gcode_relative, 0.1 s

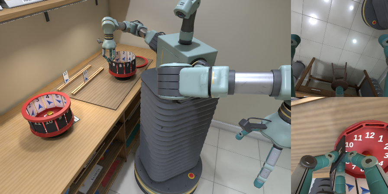R 284 -466 164, 5 4 -100, -100 -7 -5, 0, tips 0 -10 146, 6 5 144, -5 5 145. L 164 587 339, 0 0 -100, 0 -100 0, 142, tips 0 82 147, 71 -41 147, -71 -41 147. Base. Camera 587 713 759, -36 -71 -61, -90 43 3

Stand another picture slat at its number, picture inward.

T1 G91 G1 X0.0 Y0.0 Z0.0 A0.0 B0.0 C0.0 S0.0
T1 M100 (thumb) 0.0 -6.3 3.4
T1 M100 (index) 6.2 4.7 5.2
T1 M100 (middle) -7.3 4.8 5.5
